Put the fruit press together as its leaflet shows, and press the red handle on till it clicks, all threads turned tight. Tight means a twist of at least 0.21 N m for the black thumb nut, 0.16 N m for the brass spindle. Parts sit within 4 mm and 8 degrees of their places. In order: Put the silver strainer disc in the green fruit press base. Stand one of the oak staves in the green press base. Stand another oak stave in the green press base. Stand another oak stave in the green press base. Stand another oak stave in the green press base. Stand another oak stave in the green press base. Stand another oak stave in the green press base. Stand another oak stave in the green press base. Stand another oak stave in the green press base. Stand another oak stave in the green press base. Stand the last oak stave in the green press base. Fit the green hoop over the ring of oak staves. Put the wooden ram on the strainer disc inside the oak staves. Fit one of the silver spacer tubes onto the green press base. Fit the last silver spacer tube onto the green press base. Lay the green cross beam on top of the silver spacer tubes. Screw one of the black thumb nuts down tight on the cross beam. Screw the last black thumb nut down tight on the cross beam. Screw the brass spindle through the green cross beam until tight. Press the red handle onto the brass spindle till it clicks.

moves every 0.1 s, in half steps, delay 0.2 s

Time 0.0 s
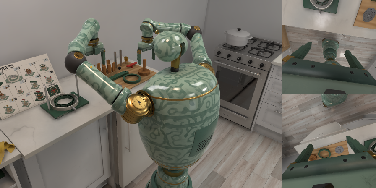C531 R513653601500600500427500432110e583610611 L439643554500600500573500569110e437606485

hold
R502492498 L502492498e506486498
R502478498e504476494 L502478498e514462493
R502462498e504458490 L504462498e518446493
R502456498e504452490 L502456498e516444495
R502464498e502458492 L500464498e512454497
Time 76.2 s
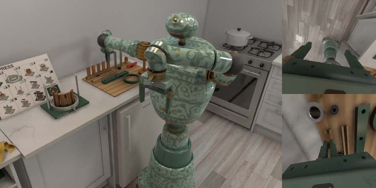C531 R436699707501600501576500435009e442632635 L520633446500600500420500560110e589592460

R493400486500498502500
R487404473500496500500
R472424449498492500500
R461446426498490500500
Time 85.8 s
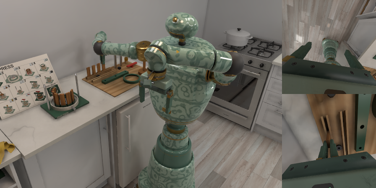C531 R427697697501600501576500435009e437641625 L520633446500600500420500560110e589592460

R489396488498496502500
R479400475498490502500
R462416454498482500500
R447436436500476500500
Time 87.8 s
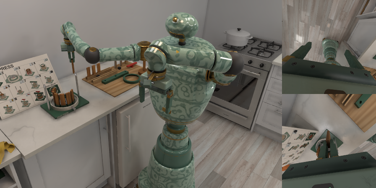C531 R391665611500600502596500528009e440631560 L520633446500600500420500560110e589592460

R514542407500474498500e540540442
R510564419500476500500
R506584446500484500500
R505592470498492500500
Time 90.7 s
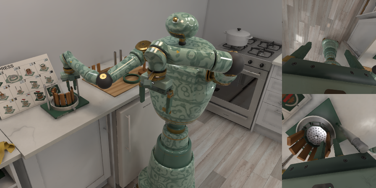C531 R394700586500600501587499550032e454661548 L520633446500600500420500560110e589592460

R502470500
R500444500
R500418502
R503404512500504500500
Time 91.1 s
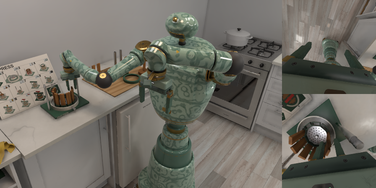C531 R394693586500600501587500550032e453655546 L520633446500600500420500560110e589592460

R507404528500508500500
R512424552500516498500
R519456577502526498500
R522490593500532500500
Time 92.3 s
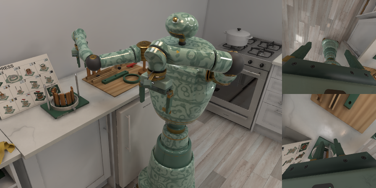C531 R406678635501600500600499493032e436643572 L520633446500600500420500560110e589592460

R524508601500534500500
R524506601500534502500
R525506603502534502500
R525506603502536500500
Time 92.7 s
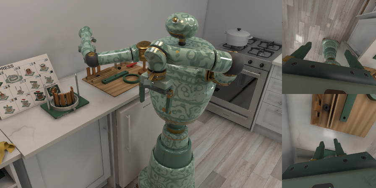C531 R412680658501600500594499467032e432645591 L520633446500600500420500560110e589592460

R524508601500536500500
R522520595500532500500
R520540585502528500500
R515550561502522502500
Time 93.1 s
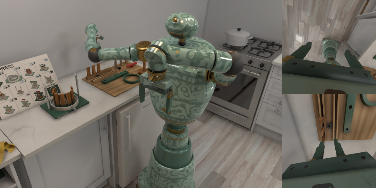C531 R416682677501600500584499445032e434647612 L520633446500600500420500560110e589592460

R507548532502512502500
R502534510
R500516500
hold
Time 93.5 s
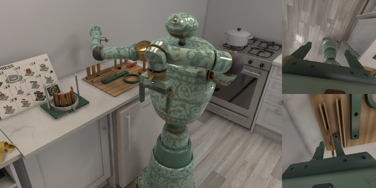C531 R419692689501600500576499434032e437650619 L520633446500600500420500560110e589592460

hold
hold
R500518500
R500534500e506522500
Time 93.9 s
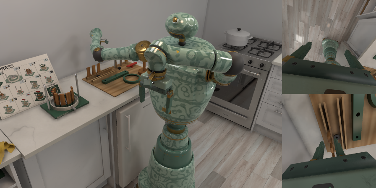C531 R419694689501600501576500435032e437651619 L520633446500600500420500560110e589592460

R500540500
R502538500
R502522500
R502506500
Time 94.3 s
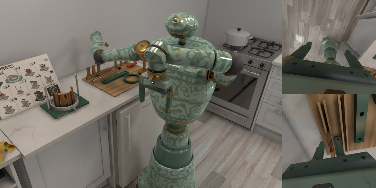C531 R419701688501600500576500435032e438655619 L520633446500600500420500560110e589592460

hold
R500498500500500500468
hold
hold
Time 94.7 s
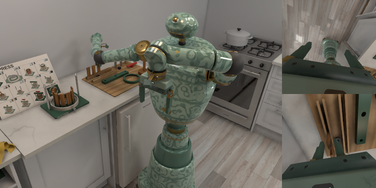C531 R419702688501600501576500435009e438656618 L520633446500600500420500560110e589592460

hold
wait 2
R500480502
R500454502
R502424500
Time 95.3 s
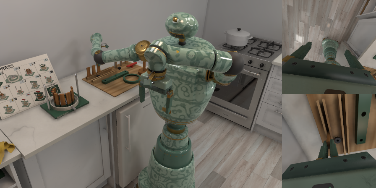C531 R419699689501600501576500435009e438655619 L520633446500600500420500560110e589592460

R500402496
R493396486
R487402471
R473430443e482452455
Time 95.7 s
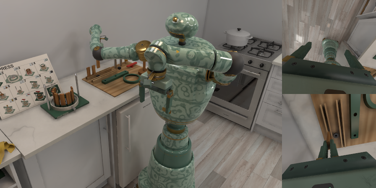C531 R418681687501600501576500435009e436646619 L520633446500600500420500560110e589592460

R460462420e481464427
R454494406e486492415
R454516402e490504416
R454522402498502500500e496512418
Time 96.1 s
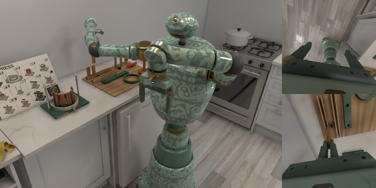C531 R409672668501600501576500435009e432640605 L520633446500600500420500560110e589592460

R454520402e503518424
R454518402e507520430
R454514402e509508432
R454510402e509504440
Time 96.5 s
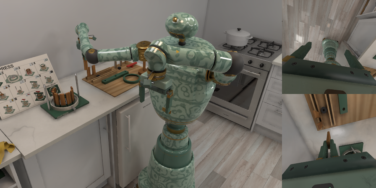C531 R400677649501600501575500434009e432644588 L520633446500600500420500560110e589592460

R454508402e514512445
R454508402e514510451
R454506402e512500455
R454506402e510500464
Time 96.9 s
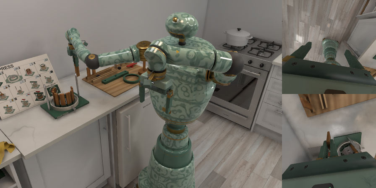C531 R389679628501600501575500434009e435646575 L520633446500600500420500560110e589592460

R454504402500502500500
R454506404e507504480
R454512404e505498484
R456526412
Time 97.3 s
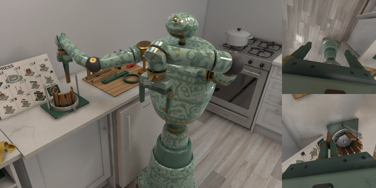C531 R377681603501600502574500433009e437646569 L520633446500600500420500560110e589592460

R463544424498500502500
R478552453
R489544480
R498524496
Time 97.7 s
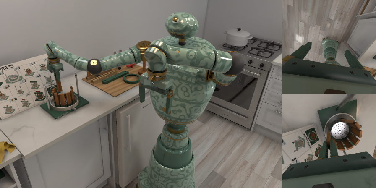C531 R371689589501600502574500433009e438650569 L520633446500600500420500560110e589592460

R500508502
hold
hold
R502506502
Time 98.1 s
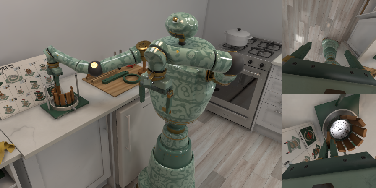C531 R370693589500600501574500433009e438652569 L520633446500600500420500560110e589592460

R502516502
R500520502
R500522500
R502522502
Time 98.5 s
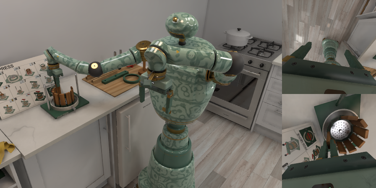C531 R370696589501600501574500433009e439654570 L520633446500600500420500560110e589592460

R502518502
R500510500
hold
hold
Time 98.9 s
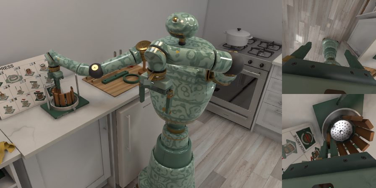C531 R370699589500600501574501433009e439656570 L520633446500600500420500560110e589592460

hold
R500502502500500500523
hold
hold
R502498500
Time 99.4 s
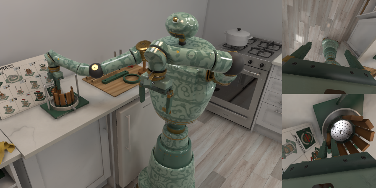C531 R370700589500600501574500433032e439656570 L520633446500600500420500560110e589592460

R502488500
R502472500
R504456510
R511448526
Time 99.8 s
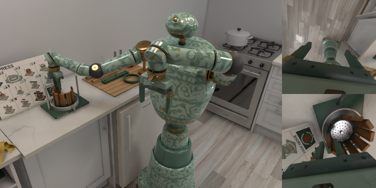C531 R370698589500600501574501433032e439655570 L520633446500600500420500560110e589592460

R522458549
R533478575
R540494592
R542500596
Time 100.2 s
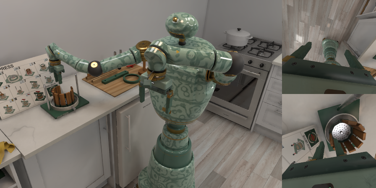C531 R375689599500600501574501433032e438652569 L520633446500600500420500560110e589592460

R544500596
R544500596
R542500598500498498500
R542500598
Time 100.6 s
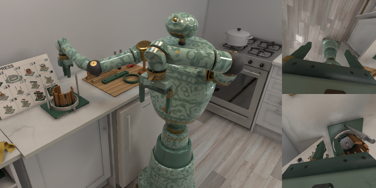C531 R383689617500600501574500433032e437651573 L520633446500600500420500560110e589592460

R542500596
R544498596502500500500
R544498594
R542498594
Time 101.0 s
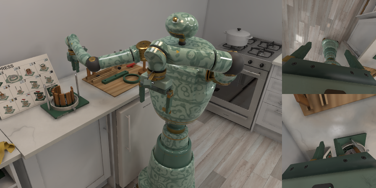C531 R394689641501600500575500434032e434649583 L520633446500600500420500560110e589592460

R542500594
R542500596
R540500594502498500500
R540504590
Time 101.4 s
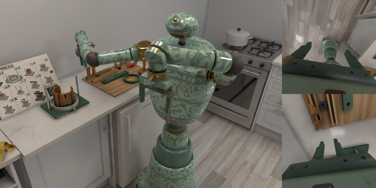C531 R403689662501600500575499434032e432647597 L520633446500600500420500560110e589592460

R533514573
R520524543
R509524518
hold
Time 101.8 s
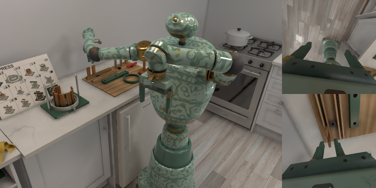C531 R410691677501600500576500435032e433646609 L520633446500600500420500560110e589592460

hold
R500498502
hold
hold
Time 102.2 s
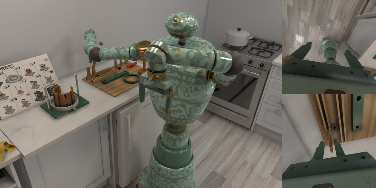C531 R410693678501600501576500435032e434647610 L520633446500600500420500560110e589592460

R500518500
R502534500
R500540500
R500538500
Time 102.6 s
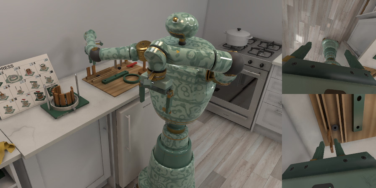C531 R410697678501600501576500435032e434649610 L520633446500600500420500560110e589592460

R502522500
R502506500
hold
R500498500500500500468
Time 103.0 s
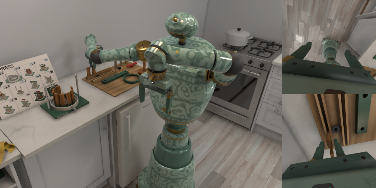C531 R410702678501600501576500435032e434651610 L520633446500600500420500560110e589592460

hold
hold
hold
hold
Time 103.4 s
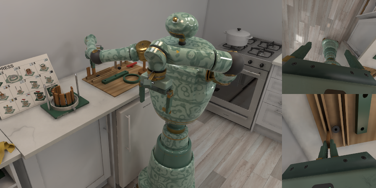C531 R410702678501600501576500435009e434651610 L520633446500600500420500560110e589592460

hold
R500482500
R500458500
R502432500
R500410500
R498400492498504500500
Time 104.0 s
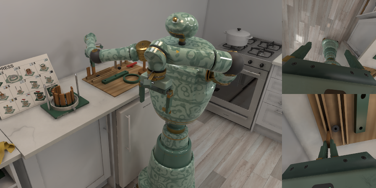C531 R410696678501600501576500435009e434647609 L520633446500600500420500560110e589592460

R495404480498510500500
R490432458498518500500
R483466437498526500500
R479502423500532500500
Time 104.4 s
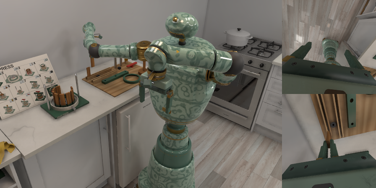C531 R409675673501600501570500429009e432638607 L520633446500600500420500560110e589592460

R476528417500536500500
R478536417498536500500
R478534417498536498500e509534434
R478528417498536498500e511522433
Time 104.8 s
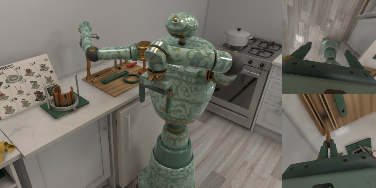C531 R404677658500600501553501415009e432646592 L520633446500600500420500560110e589592460

R478522415498536500500e513518435
R478516417500534500500e515514439
R478514419500534500500e518512443
R478510417498536500500e518508447
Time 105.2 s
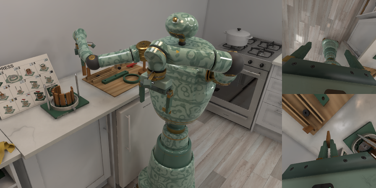C531 R399683639500600501527501404009e435650578 L520633446500600500420500560110e589592460

R478508417498536500500e518506449
R478506417500536500500e520504451
R476504417500536500500e520504457
R478504419498534500500e518508465
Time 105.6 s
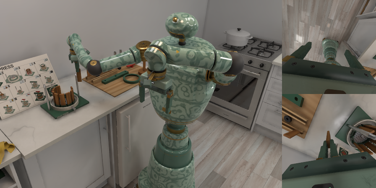C531 R393686619501600502497502400009e439652566 L520633446500600500420500560110e589592460

R478506419498534500500e518506465
R478508419500534500500e519504467
R481512425500532500500e519506473
R486522449498524502500e513516487
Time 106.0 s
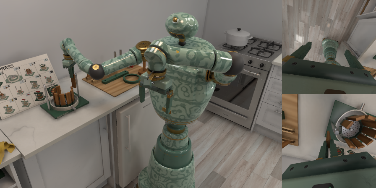C531 R389687603501600501473502404009e444653558 L520633446500600500420500560110e589592460

R493530474498512502500
R498520492
R500506498500502500500
hold
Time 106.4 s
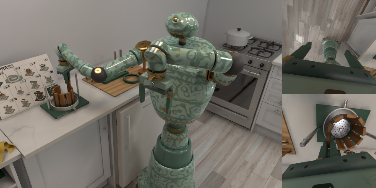C531 R386692593501600501460501408009e446657557 L520633446500600500420500560110e589592460

hold
R500506502
R500516502
R502522502
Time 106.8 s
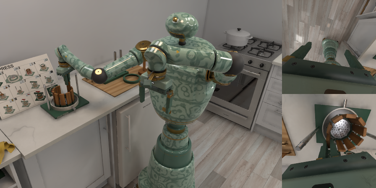C531 R386693593500600501459501409009e446658557 L520633446500600500420500560110e589592460

R502522500
R500526500
R500520502
hold
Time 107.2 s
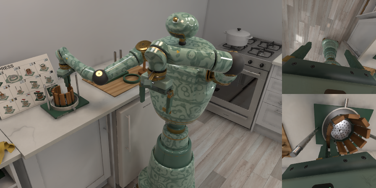C531 R386698593501600501459502409009e447662558 L520633446500600500420500560110e589592460

hold
R500502500
hold
R500502500500500500523
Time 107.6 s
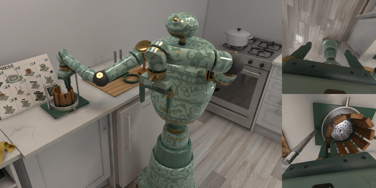C531 R386699593500600501459501409009e447663559 L520633446500600500420500560110e589592460

hold
hold
hold
R502494502
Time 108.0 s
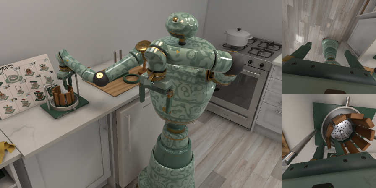C531 R386700593501600501459502409032e447664559 L520633446500600500420500560110e589592460

R502478502
R500460504498498500500
R505452518500490500500
R510454538500482500500
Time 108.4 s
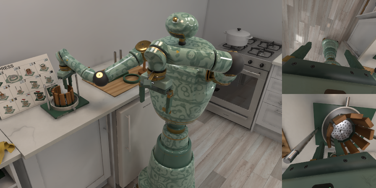C531 R386697593501600501459501409032e446660558 L520633446500600500420500560110e589592460

R513470560500472500500
R515488575500466500500
R517498579500464500500
R517500579500462500500
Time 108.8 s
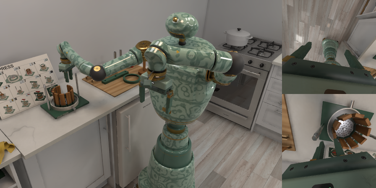C531 R388689603500600501475501403032e443652560 L520633446500600500420500560110e589592460

R517498579502462500500
R517498579502462500500
R517498579502462500500
R517500579500464500500
